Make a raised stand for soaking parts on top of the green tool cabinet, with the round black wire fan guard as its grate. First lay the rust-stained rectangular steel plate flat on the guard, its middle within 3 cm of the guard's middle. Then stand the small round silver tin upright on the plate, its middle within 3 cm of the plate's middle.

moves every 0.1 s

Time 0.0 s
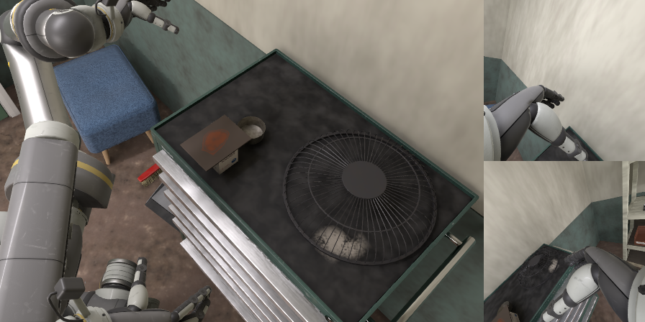C556 R474645297524547585590523463080t513490603i518589604m503590605r489590602l476588586e455661202 L465626419588542522522505403081t513510603i518411604m503411605r489410602l476412586e381649432

hold
Lt500501500i500498500
Lt500507497i500492496m500495498r500498499
Lt500514493i500488493m500490494r500492496l499496497
Lt499517489i500483489m500482488r500486492l499491493
Lt500515488i500484488m500487490r500485490l498485486
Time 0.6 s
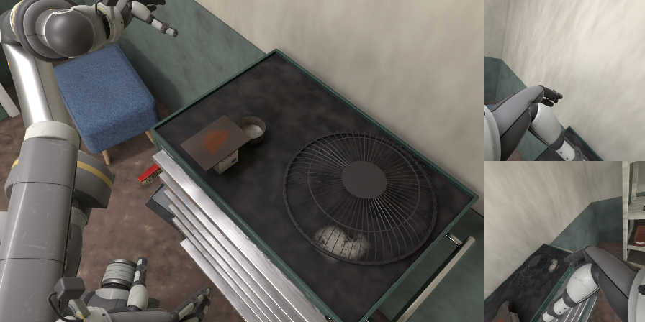C556 R474645297524547585590523463080t513490603i518589604m503590605r489590602l476588586e455661202 L465626419588542522522505403081t513522598i518402600m503401600r489403599l476410584e381649432

Lt500508492m500491493
Li500493493m500494495r500494495l499491491
Lt500501498i500497496m500496497r500495495
Ll499497497
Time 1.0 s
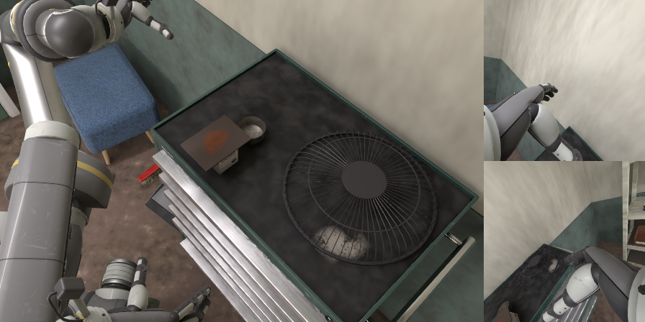C556 R474645297524547585590523463080t513490603i518589604m503590605r489590602l476588586e455661202 L465626419588542522522505403081t513530590i518390590m503390591r489391590l475398574e381649432

Lt500501499l499497496
L500502501500501502500l499497496
L501505502501502504500
L501509503501503507500
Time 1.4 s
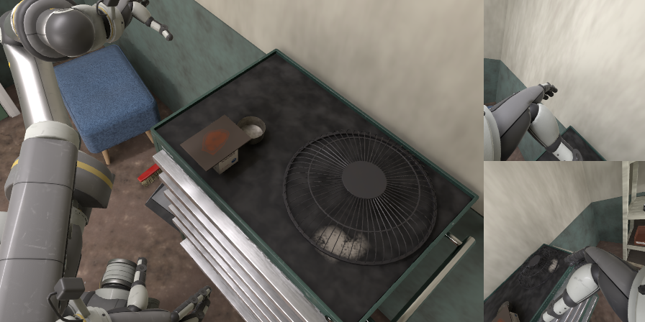C556 R474645297524547585590523463080t513490603i518589604m503590605r489590602l476588586e455661202 L465627419587545521520506402081t513531589i518390589m503390591r489389587l475396572e382649432

L502512504501505510500e497507502
L502515505502507512500e496508502
L502518506503509514500e497511504
L503521506503511516500e499513505
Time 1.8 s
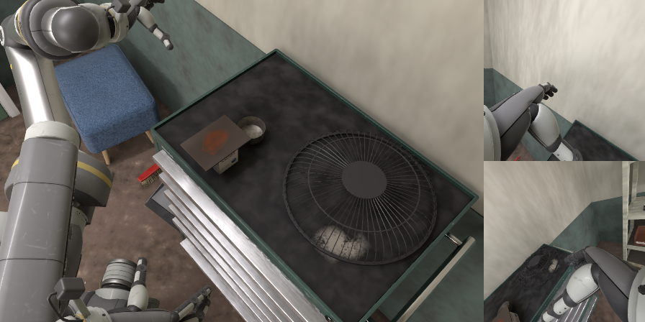C556 R474645297524547585590523463080t513490603i518589604m503590605r489590602l476588586e455660202 L466634421579559514508512401081t513531589i518390589m503390591r489389587l474396571e381653434

L504524505503513518500e500514505
L504527503504516519500e500516505
L504528503505518519500
L503529501505520519500
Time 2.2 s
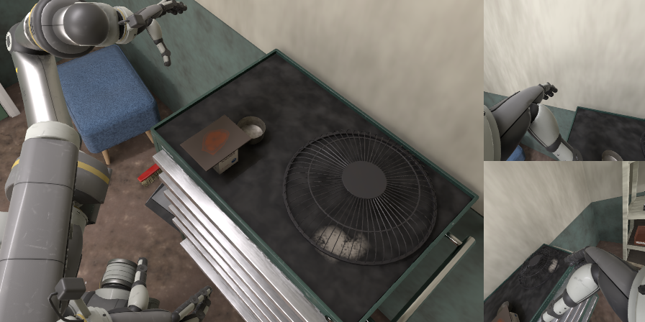C556 R474645297524547585590523463080t513490603i518589604m503590605r489590602l476588586e455661202 L467646422561579501480517403081t513531589i518390589m503390591r489389587l474395571e381661436

L504530499505523520500
L505530497506526519500e504519506
L505530496507529518500e507521507
L506529494508531516500e508520506
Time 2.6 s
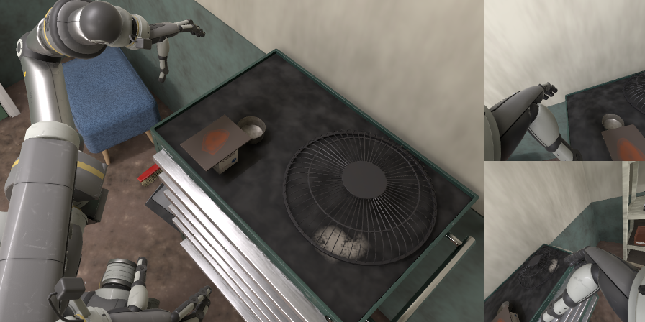C556 R474645297524547585590523463080t513490603i518589604m503590605r489590602l476588586e455661202 L468660421534593490440514421081t513531589i518390589m503389591r489389587l474395571e382669439

L506528491508532514500e508520506
L506526489508533512500e509518505
L506524489508534510500e509517505
L506523489509535508500e511516504
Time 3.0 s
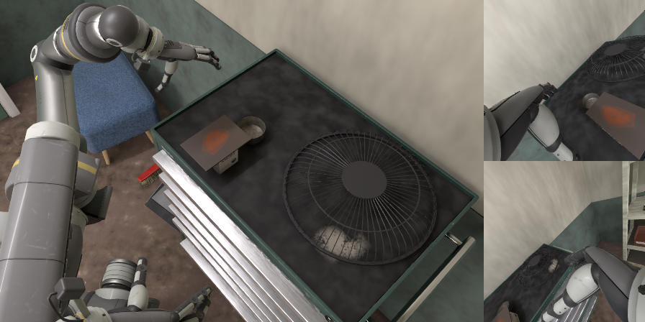C556 R474645297524547585590523463080t513490603i518589604m503590605r489590602l476588586e455661202 L470672416511599491408507462081t513531589i518390589m503389591r489389587l474395571e386677441

L507521487509535505500e512516504
L508519487509534503500e512513503
L508516487508533501500e511512503
L507514487508531500500e512509502
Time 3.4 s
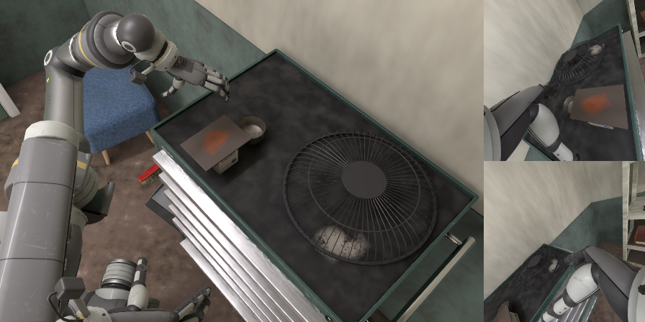C556 R474645297524547585590523463080t513490603i518589604m503590605r489590602l476588586e455661202 L473681411504600501401503514081t513531589i518390589m503389591r489389587l474395571e391683443

L508512487507529499500e513507502
L508510488506527498500e512508502
L506508489506525496500e510507501
L505508489506522496500e508505501
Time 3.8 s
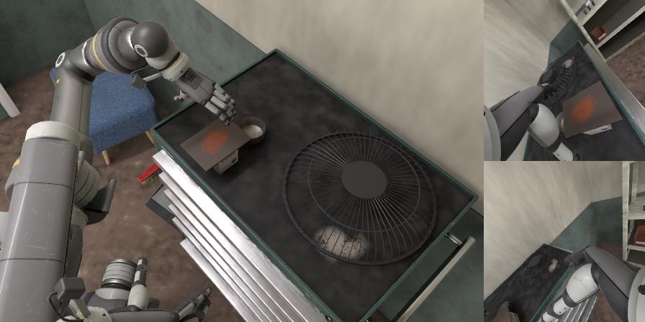C556 R474645297524547585590523463080t513490603i518589604m503590605r489590602l476588586e455661203 L476685406509599509416503554081t513531589i518390589m503389591r489389587l474395571e396687443

L506506490505519496500e508503501
L505505492503516497500e507504501
L504504494502512497500e507503500
L503503495502509498500
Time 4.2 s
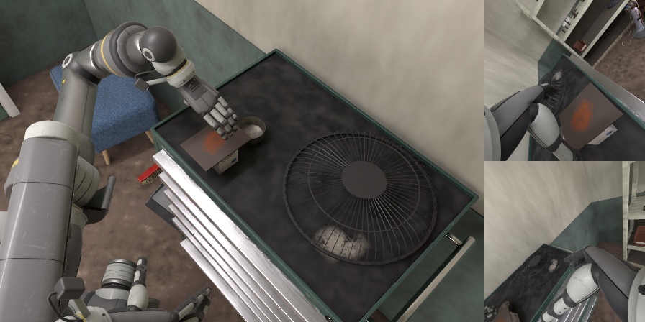C556 R474645297524547585590523463080t513490603i518589604m503590605r489590602l476588586e455661202 L479688402517598511432503573081t513531589i518390589m503389591r489389587l474395571e400688444

L502501496502507498500
hold
L500501500
hold
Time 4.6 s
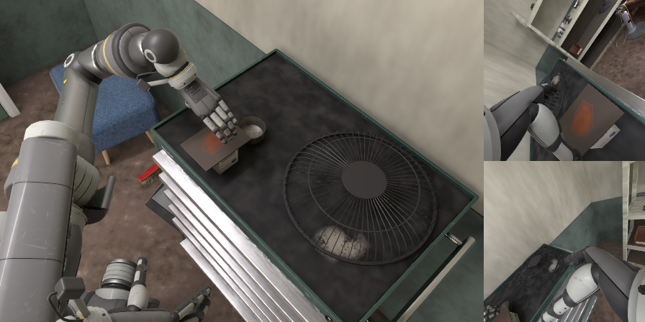C556 R474645297524547585590523463080t513490603i518589604m503590605r489590602l476588586e455661202 L479688401519597512437503578081t513531589i518390589m503389591r489389587l474395571e400688444

hold
hold
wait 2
L501506499
L501514497
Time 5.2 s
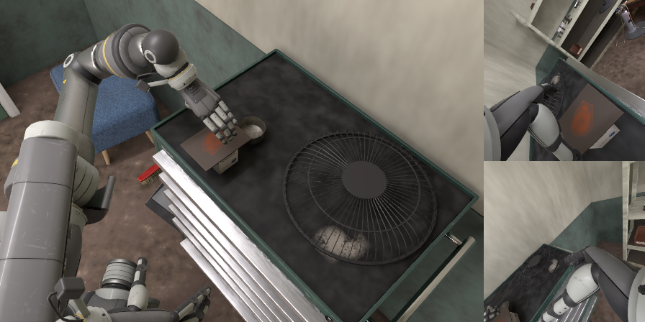C556 R474645297524547585590523463080t513490603i518589604m503590605r489590602l476588586e455661202 L479689401519597512437503577081t513531589i518390589m503389591r489389587l474395571e400688444

L502522495
L502528494
L502528495500499500500e491507498
L501524497
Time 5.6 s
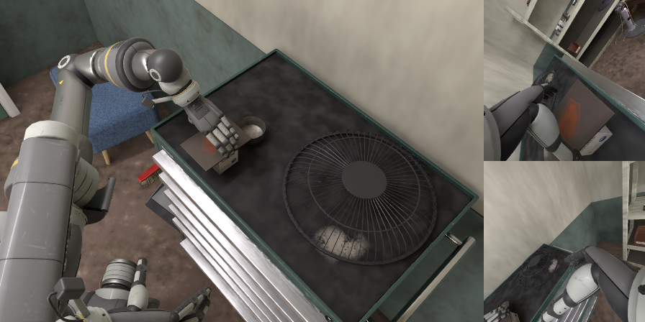C556 R474645297524547585590523463080t513490603i518589604m503590605r489590602l476588586e455661202 L480700399519597512436503577081t513531589i518390589m503389591r489389587l474395571e396690443

L500518499
L498512501
L498506501
hold
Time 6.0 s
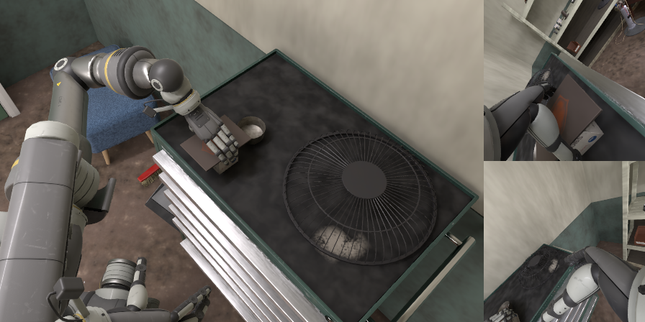C556 R474645297524547585590522463080t513490603i518589604m503590605r489590602l476588586e455661203 L480706399519597512436503577081t513531589i518390589m503389591r489389587l474395571e393691442

hold
hold
L500500500t500499502i500502502m500502502r500502502l501502503
Lt500495505i500505505m500505505r500505505l502505506
Lt500492507i500508507m500508507r500508507l502508508
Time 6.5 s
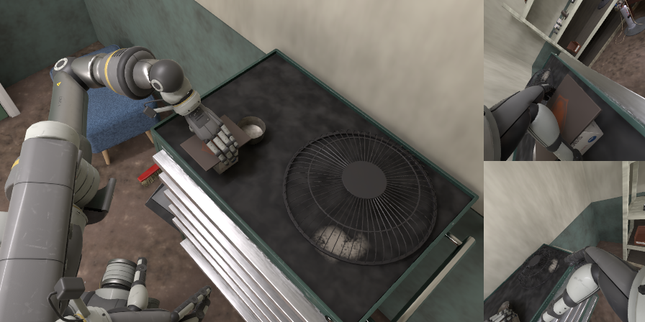C556 R474645297524547585590523463080t513490603i518589604m503590605r489590602l476588586e455661202 L480706399519597512436503577081t512529592i518392592m503392594r489392591l475399574e392691442

Lt500489508i500510508m500510508r500510508l501509509
Li500500499m500511507r500511507l500510508
Lt500494504m500512507r500512507l500510507
Lt500505497i500500499m500507503r500501501l500507505
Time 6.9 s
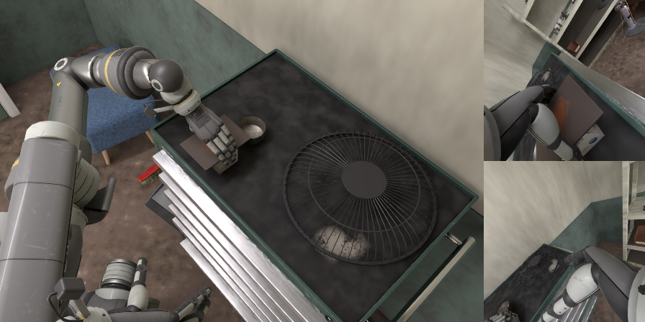C556 R474645297524547585590523463080t513490603i518589604m503590605r489590602l476588586e455661202 L480706398519597512436503577081t513521598i517394593m503403602r489401598l476411584e393691442

L500501501t500498500i500511506m500502499r500503501l500499499
Lt500484506i500518509m500503499r501505502
Lt501473509i500521509m500508500r501507502
Lm500509501
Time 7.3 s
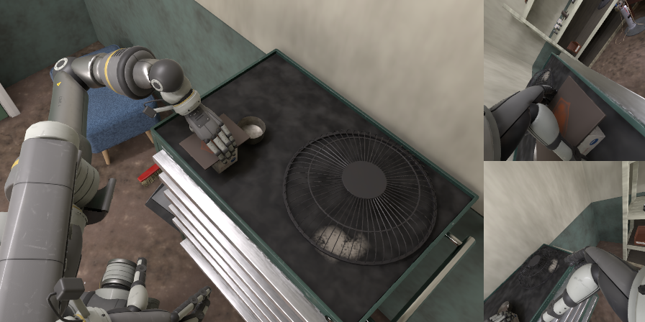C556 R474645297524547585590523463080t513490603i518589604m503590605r489590602l476588586e455661202 L480706398519597512436503577081t512516600i517402598m503406601r490404598l476409583e393691442

Lt502475506i500519507m500513503r500506502l500502502
Lt502477505i500519507m500513503l500504503
Li500519507m500513503r500505502
Lt502478505r500505502
